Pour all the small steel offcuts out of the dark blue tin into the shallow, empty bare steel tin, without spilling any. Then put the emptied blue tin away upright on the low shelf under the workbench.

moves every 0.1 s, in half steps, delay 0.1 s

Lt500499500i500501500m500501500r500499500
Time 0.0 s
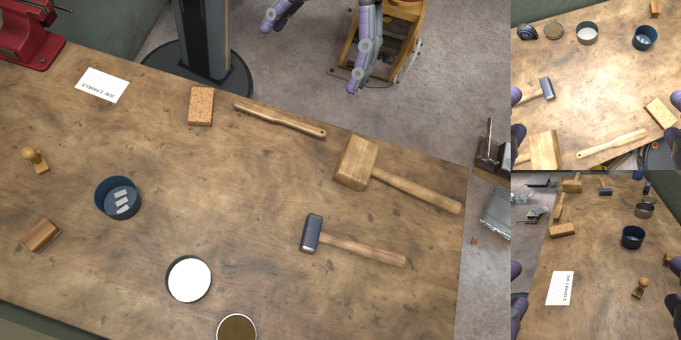C566 R362640385577556470465498406151t522413676i522587676m478587676r478413676e336672485 L533616350466585460423500564151t522588676i522412676m478412676r478588676e579605470

L491502498502498499500t500497501i500505502m500505502r500495502
L480506493503494497500t500493502i500510503m500510503r500490503
L458516482507488496500t500498501i500504501m500504501r500496501
L433526472513482493500t500494501i500509502m500509502r500491502
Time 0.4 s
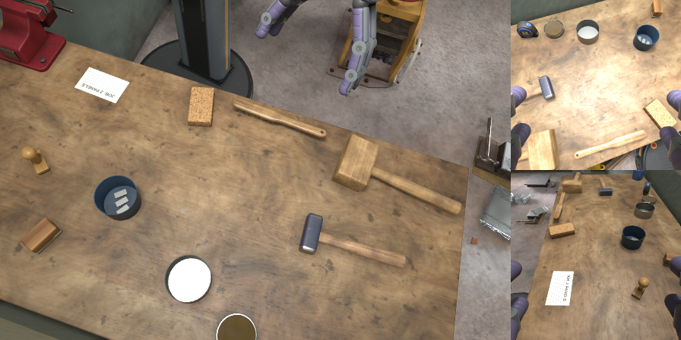C566 R362640385577556470465497406151t522413676i522587676m478587676r478413676e336672485 L531616349467586460422500563149t522585677i522416677m478416677r478584677e579605468

L417532466514478492500t500501500i500499500m500499500r500501500
L408538466513476493500t500493501i500509502m500509502r500491502
L409540468511474493500t500502499i500497499m500497499r500503499
L410542472507474494500t500495501i500507501m500507501r500493501
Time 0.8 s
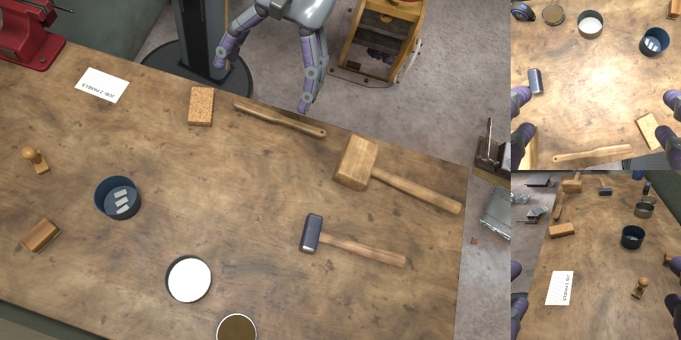C566 R362640385577556470465498406151t522413676i522587676m478587676r478413676e336672485 L512625342480592465412498547136t522579678i522424679m478424679r478576679e576603452

L410544474503476495500t500502498i500495497m500495497r500505497
L411548476501476496500t500496500i500502500m500502500r500498500
L409550479497476497500t500490500i500511501m500511501r500490501
L410552482493476496500t500497500i500500499m500500499r500500499
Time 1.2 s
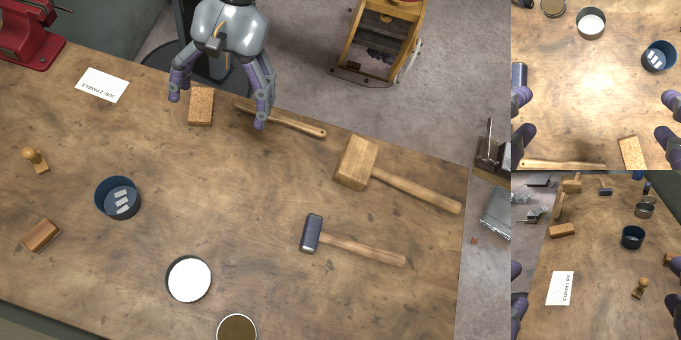C566 R362640385577556470465497406151t522413676i522587676m478587676r478413676e336672485 L492635336490593465404501529135t522578677i522423678m478423678r478577678e569611432

L413554486491478496500t500495500i500505500m500505500r500495500
L414554488489478499500t500505498i500492497m500492497r500508497e454542442
L414558490485478500500t500502499i500497499m500497499r500503499e456536452
L415560492483480498500t500503499i500495498m500495498r500505498
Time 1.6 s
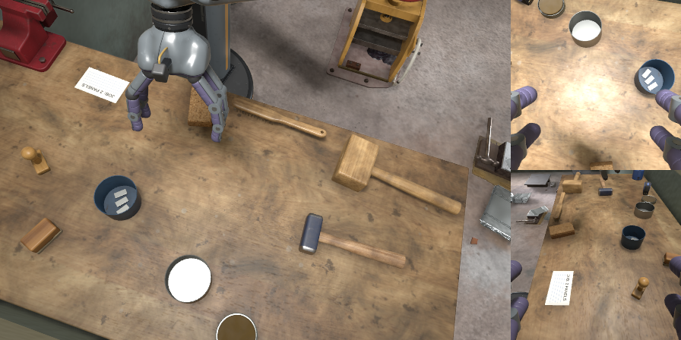C566 R362640385577556470465498406151t522413676i522587676m478587676r478413676e336672485 L473648332499591458401504511128t522574677i522426677m478426677r478574677e559623416

L415564493481480499500i500500499m500500499r500500499
L416564495477480500500t500499499i500498499m500498499r500502499
L419566499475480498500t500497500i500501500m500501500r500499500
L421568500473482499500t500493500i500506501m500506501r500494501
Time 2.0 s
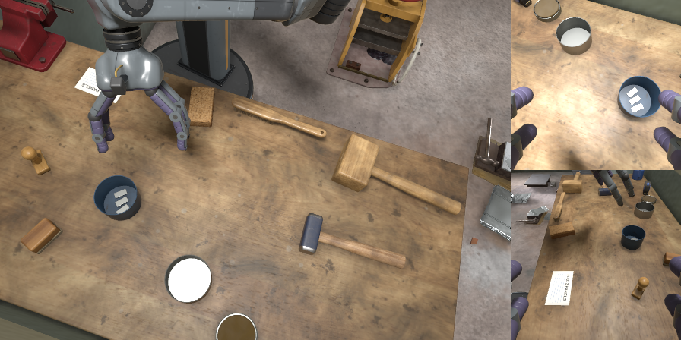C566 R362640385577556470465498406151t522413676i522587676m478587676r478413676e336672485 L454662330508583445400505494131t522574676i522424676m478424676r478576676e547632406

L422568502471482499500t500499500i500504500m500504500r500496500
L424570504470482498500t500496501i500508501m500508501r500492501
L429568504470484498500t500490501i500517502m500517502r500483502e431536475
L435564505471486499500t500499501i500504501m500504501r500496501e436516476
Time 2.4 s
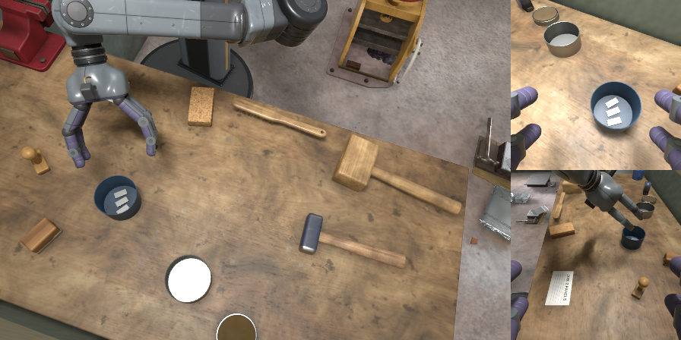C566 R362640385577556470465498406151t522413676i522587676m478587676r478413676e336672485 L437676330518569430402503479120t522570676i522430677m478430677r478570677e531642399

L450550505477490498500t500505499i500494499m500494499r500506499e446500477
L468534504485494498500e460490482
L486518502492498500500r500507498e481490491
hold
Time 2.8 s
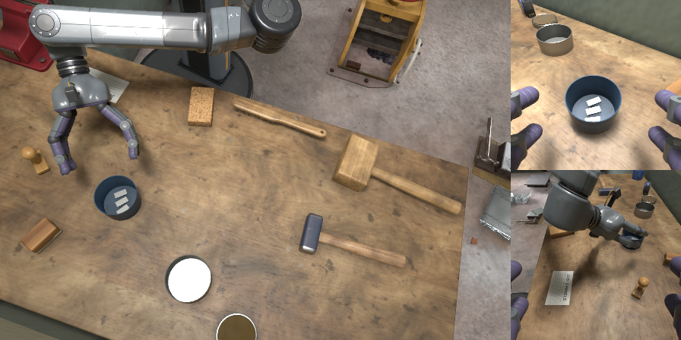C566 R361640385577556470465498406151t522413676i522587676m478587676r478413676e336672485 L428685330524558422404501471122t522571676i522430677m478430677r478570677e519644394

L502500501500500500500
hold
L498500501
L500508494e504494499
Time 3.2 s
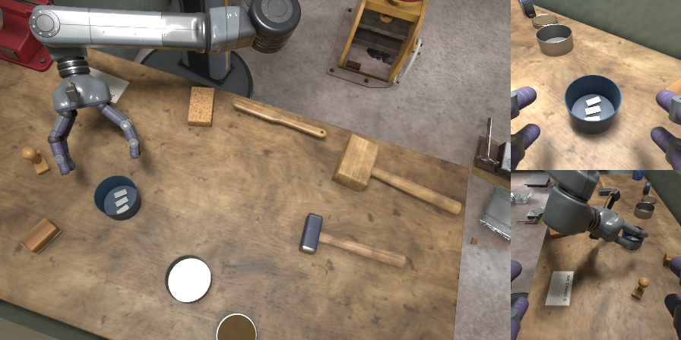C566 R362640385577556470465498406151t522413676i522587676m478587676r478413676e336672485 L428686331524557421404500471126t522572676i522428676m478428676r478572676e518643393

L505518486i500501500m500500499r500499500e505484497
L512532476e503478495
L515544465t500499500m500501500e502472493
L518552458e503484497
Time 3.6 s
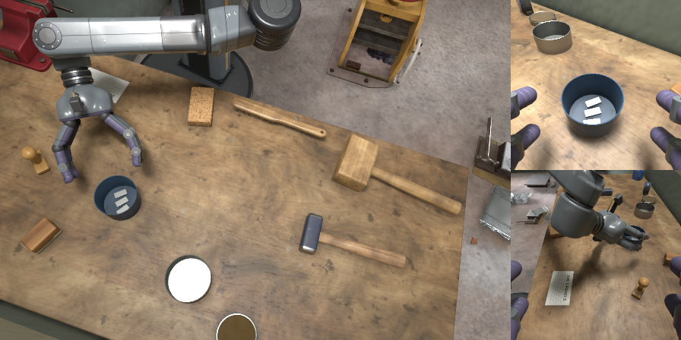C566 R362640385577556470465497406151t522413676i522587676m478587676r478413676e336672485 L429691327524557421404500471125t522572676i522428676m478428676r478572676e518640393

L518552458r500499500e502502501
L515546465t500497501i500503501m500505501r500495501
L511534472t500494501i500509501m500510501r500490501
L507522481t500498500i500503500m500503500r500496500
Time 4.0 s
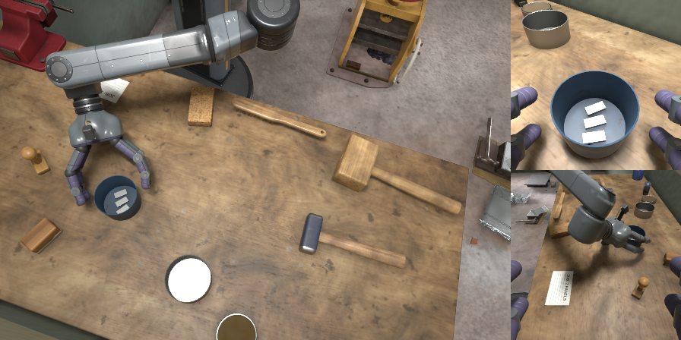C566 R362640385577556470465498406151t522413676i522587676m478587676r478413676e336672485 L432701319524557422404500471123t522571676i522429676m478429676r478571676e518639392

L505516488t500502499i500498499m500497499r500503499
L503510495
Lt500502500r500505500
Lm500498500
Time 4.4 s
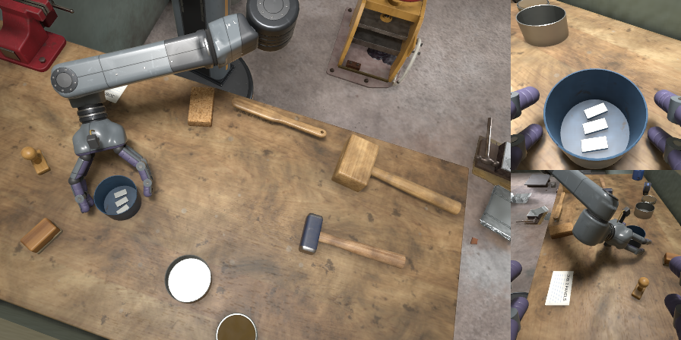C566 R362640385577556470465498406151t522413676i522587676m478587676r478413676e336672485 L434705315524557421404500471121t522571676i522430676m478430676r478569676e518640393

Lt500493500i500505500m500505500r500494500
Li500505500r500495500
Li500505500r500495500
Li500505500m500505500r500495500
Li500505500m500506500r500495500
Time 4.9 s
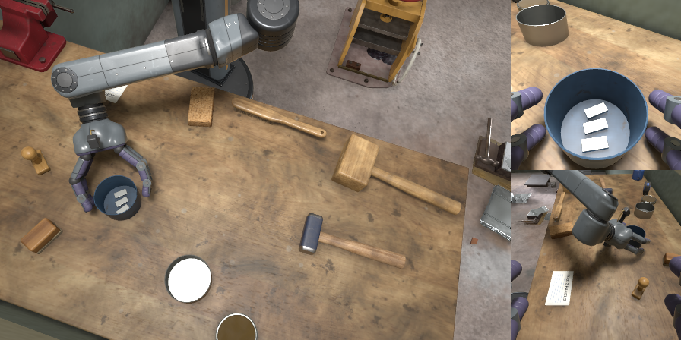C566 R362640385577556470465498406151t522413676i522587676m478587676r478413676e336672485 L434705316524557421404500471111t522564676i522434676m478434676r478566676e518640393

Lt500499500i500505500r500495500
Lt500497500i500505500m500506500r500495500
Lt500497500i500505500m500506500r500495500
Lt500496500i500505500m500506500r500495500
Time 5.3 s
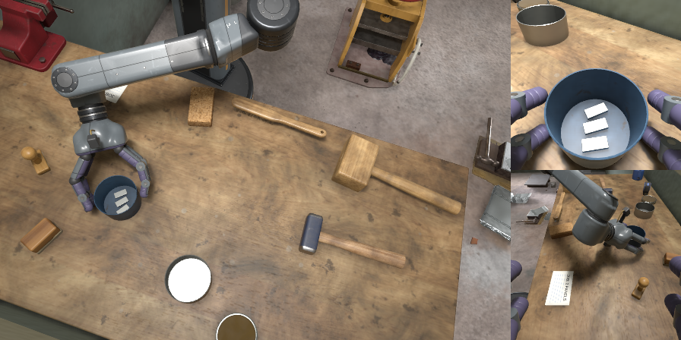C566 R362640385577556470465498406151t522413676i522587676m478587676r478413676e336672485 L434705316524557421404500471103t522562676i522440676m478441676r478560676e518640393

Lt500496500i500505500m500505500r500495500
Lt500496500i500505500m500505500r500495500
Lt500496500i500505500m500505500r500495500
Lt500496500i500505500m500505500r500495500
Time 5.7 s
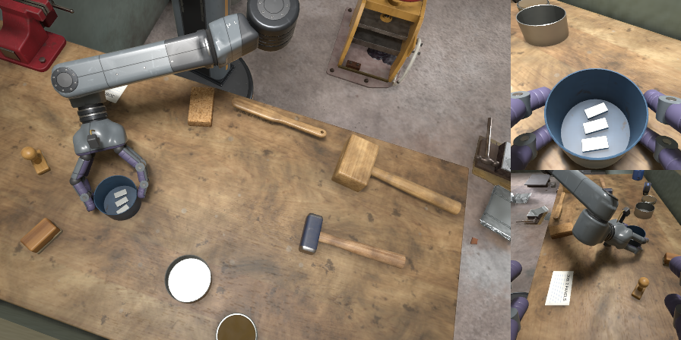C566 R362640385577556470465498406151t522413676i522587676m478587676r478413676e336672485 L434705316524557421404500471093t522558676i522446676m478447676r478554676e518640393

Lt500496500i500501500m500505500r500499500
Lt500500501i500501500m500501500r500499500
Lt500491500i500514499m500514499r500486499
Lt500482499i500527497m500526497r500473497
Lt500476497i500534494m500534494r500465494
hold
Lt500478497
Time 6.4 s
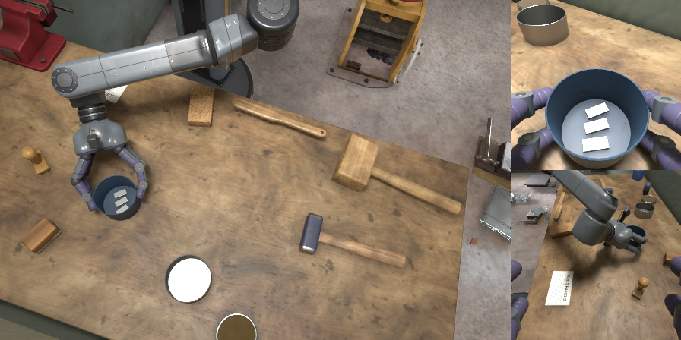C566 R362640385577556470465498406151t522413676i522587676m478587676r478413676e336672485 L434705316524557421404500471086t522554676i522449676m478451676r478552676e518640393

Li500533494r500467494
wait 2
L499482498
L501462496
L507436486500496506500
L512420474503490512500
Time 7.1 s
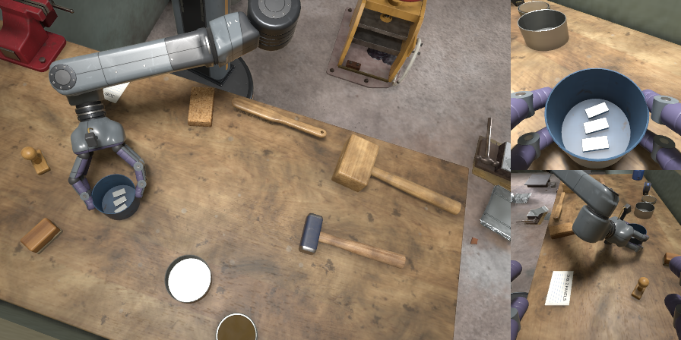C566 R362640385577556470465498406151t522413676i522587676m478587676r478413676e336672485 L434702315524557421404500471085t522553676i522449676m478451676r478551676e519639393

L519432454505484517500
L527458437506478523500
L530478428505476528500
L530490428505476528500
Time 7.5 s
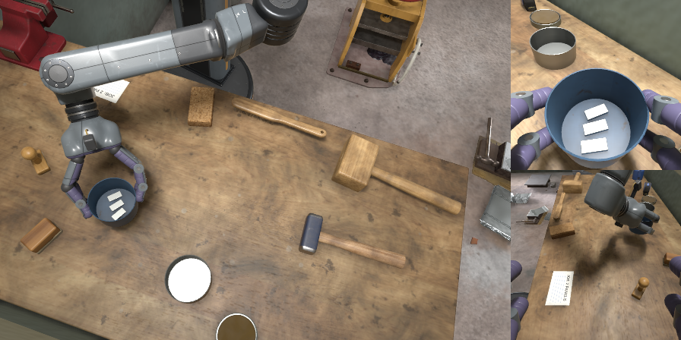C566 R362640385577556470465497406151t522413676i522587676m478587676r478413676e336672485 L437688308525562425408491462085t522553676i522449676m478451676r478551676e521635392

L531496430505476526500
L529494430505476526500
L529494430505476528500
L530494428505478528500
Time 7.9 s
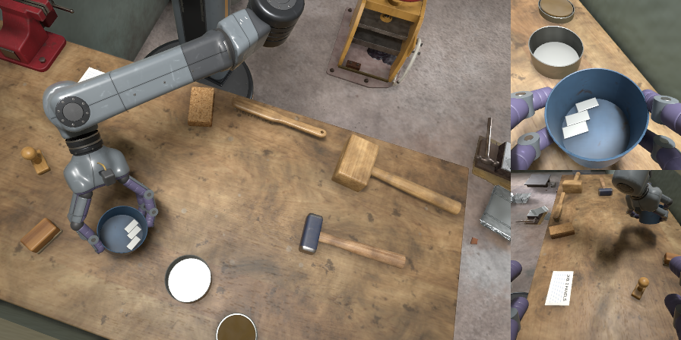C566 R362640385577556470465498406151t522413676i522587676m478587676r478413676e336672485 L444687292525570433420476445085t522553676i522449676m478451676r478551676e518635391

L529494430505478528500
L530494434505478526500
L522496451503482520500
L514496467501490512500
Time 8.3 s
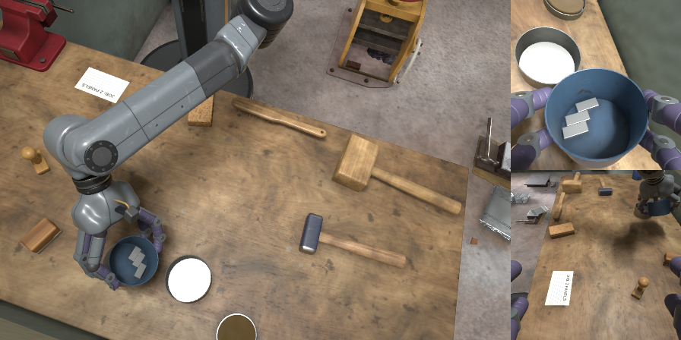C566 R362640385577556470465498406151t522413676i522587676m478587676r478413676e336672485 L450686276521579442439464430085t522553676i522449676m478451676r478551676e511635389

L506496484499496504500
hold
hold
hold
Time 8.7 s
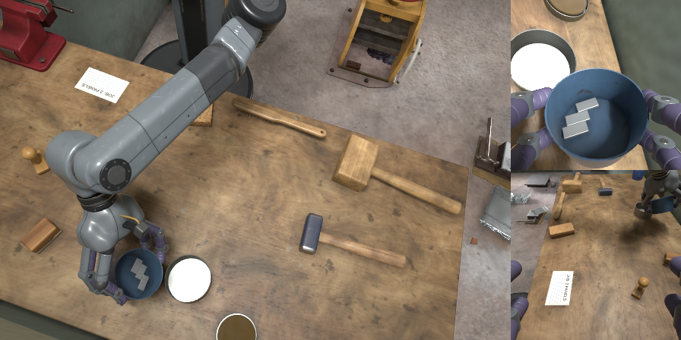C566 R362640385577556470465498406151t522413676i522587676m478587676r478413676e336672485 L453686270519581444447461425085t522553676i522449676m478451676r478551676e508634389

L502498501500500508500
L508498500500500516500
L515498500498500525500
L518500499498500532500
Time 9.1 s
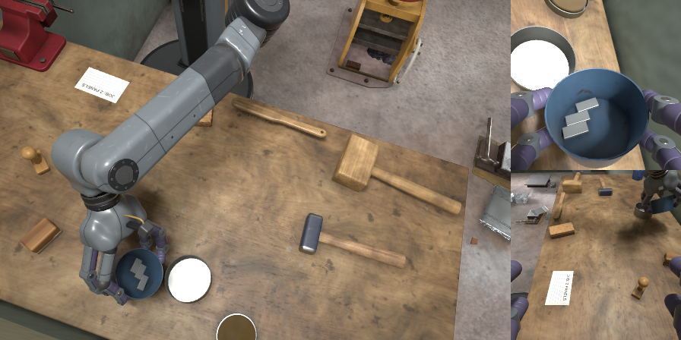C566 R361640385577556470465498406151t522413676i522587676m478587676r478413676e336672485 L454686270514582444449458425085t522553676i522449676m478451676r478551676e511635389

L518500499497500536500
L518500499497500536500
L518500499499500535500
L518500499500502537500
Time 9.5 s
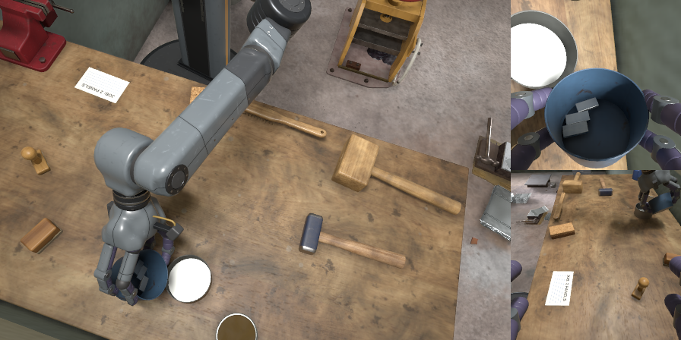C566 R362640385577556470465498406151t522413676i522587676m478587676r478413676e336672485 L457686269493582443462445426085t522553676i522449676m478451676r478551676e523638394

L521500501498502538500
L521500501497500536500
L521498503499500535500
L521498503499500533500
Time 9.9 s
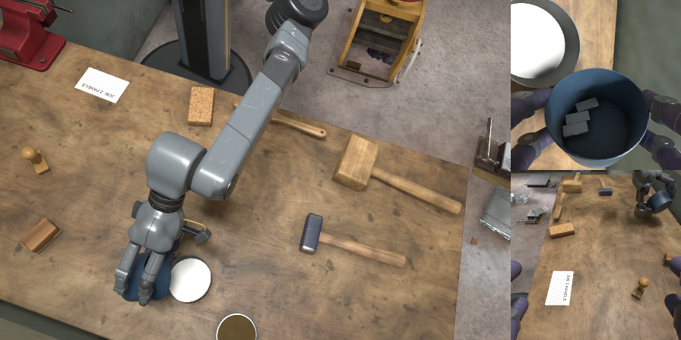C566 R362640385577556470465498406151t522413676i522587676m478587676r478413676e336672485 L460686269471576442479436427085t522553676i522448676m478451676r478551676e533642399

L521498501498500532500
L519498501498502532500
L519498501498500530500
L515500500498500525500
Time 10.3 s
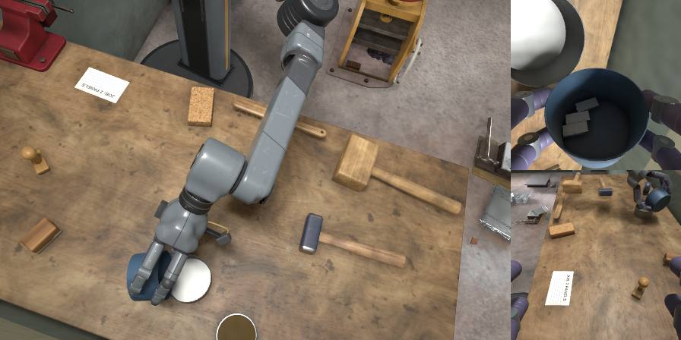C566 R362640385577556470465498406151t522413676i522587676m478587676r478413676e336672485 L464685269453566441495432427085t522553676i522448676m478451676r478551676e539646405

L511500501498500523500
L511500501498500523500
L511500501498500523500
L511498501498500523500
